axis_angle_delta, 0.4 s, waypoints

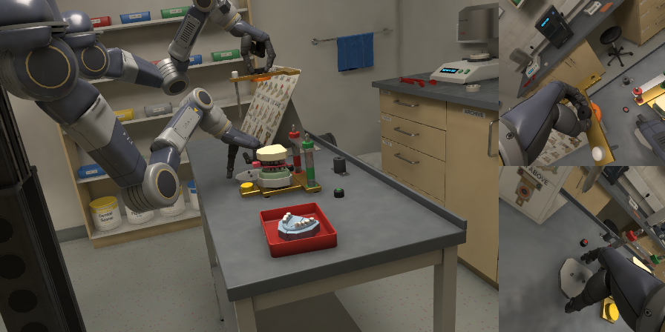R 458 118 29, 0 0 -100, 100 -2 0, 96, tips 15 -9 124, 24 102 125, 6 102 126, -10 40 66, -22 39 60. L 544 207 293, 0 0 -100, -100 2 0, 23, tips 15 -25 125, 24 -64 125, 6 -64 125, -10 -43 56, -22 -42 51. Base. Camera 285 -940 393, 16 94 -31, 97 -21 -13

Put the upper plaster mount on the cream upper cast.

right position: 0.0 0.0 -1.2; rotation: 0.16 -0.06 -0.99 1.0; gripper: 9.6; thumb: 0.0 0.0 0.1; index: 0.0 0.0 0.0; middle: 0.0 0.0 0.0; ring: 0.0 0.0 0.0; little: 0.0 0.0 0.0
left position: -0.1 0.0 0.0; rotation: 0.92 -0.36 0.15 0.3; gripper: 0.9; thumb: 0.2 -1.9 -0.5; index: -0.2 1.1 -0.4; middle: 0.0 0.9 -0.4; ring: 0.0 0.0 0.0; little: 0.1 0.1 0.1
base: 0.0 0.0 0.0
